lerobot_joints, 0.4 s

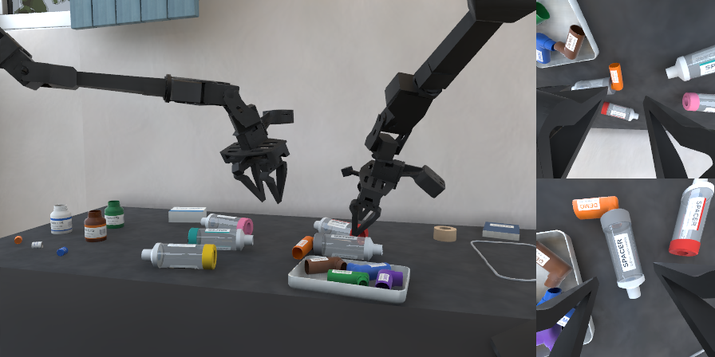R joints 29 17 106 10 37 115, 459 -225 875, 25 26 -93, 97 -10 23, 66. L joints 58 45 49 -8 61 25, 422 -59 926, 33 -30 -90, 58 81 -6, 43. Camera -369 -242 1060, 97 23 -12, 23 -97 1
{"right_j1.pos": 28.9, "right_j2.pos": 17.3, "right_j3.pos": 105.7, "right_j4.pos": 10.2, "right_j5.pos": 37.2, "right_j6.pos": 115.5, "right_grip.pos": 100, "left_j1.pos": 57.7, "left_j2.pos": 45.0, "left_j3.pos": 49.1, "left_j4.pos": -7.6, "left_j5.pos": 60.8, "left_j6.pos": 25.3, "left_grip.pos": 65}

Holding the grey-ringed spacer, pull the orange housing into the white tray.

{"right_j1.pos": 29.5, "right_j2.pos": 23.7, "right_j3.pos": 103.5, "right_j4.pos": 11.0, "right_j5.pos": 33.1, "right_j6.pos": 114.9, "right_grip.pos": 99, "left_j1.pos": 57.7, "left_j2.pos": 45.0, "left_j3.pos": 49.0, "left_j4.pos": -7.6, "left_j5.pos": 60.8, "left_j6.pos": 25.3, "left_grip.pos": 65}
